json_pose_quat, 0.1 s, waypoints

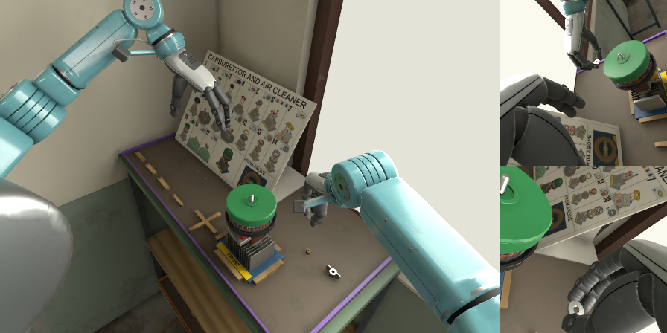R 598 -163 139, 1 0 -100, 81 59 0, 12, tips 16 33 124, 24 60 125, 7 60 125. L 604 123 265, 0 0 -100, -19 98 0, 96, tips 15 12 123, 24 -106 124, 6 -106 125. Base. Camera 160 -263 620, 67 38 -64, 52 -85 4
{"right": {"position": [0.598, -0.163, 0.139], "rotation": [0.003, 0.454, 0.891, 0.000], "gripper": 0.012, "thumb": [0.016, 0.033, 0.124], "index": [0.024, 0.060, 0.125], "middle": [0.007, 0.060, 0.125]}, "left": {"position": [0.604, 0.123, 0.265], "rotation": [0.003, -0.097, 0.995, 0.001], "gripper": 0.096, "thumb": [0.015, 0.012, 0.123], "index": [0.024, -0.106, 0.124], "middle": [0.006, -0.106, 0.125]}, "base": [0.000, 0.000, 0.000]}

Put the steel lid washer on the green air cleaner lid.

{"right": {"position": [0.561, -0.103, 0.214], "rotation": [-0.001, 0.452, 0.892, 0.001], "gripper": 0.000, "thumb": [0.016, 0.039, 0.122], "index": [0.023, 0.057, 0.124], "middle": [0.006, 0.057, 0.124]}, "left": {"position": [0.603, 0.123, 0.265], "rotation": [0.000, -0.103, 0.995, -0.001], "middle": [0.006, -0.105, 0.125]}, "base": [0.000, 0.000, -0.001]}
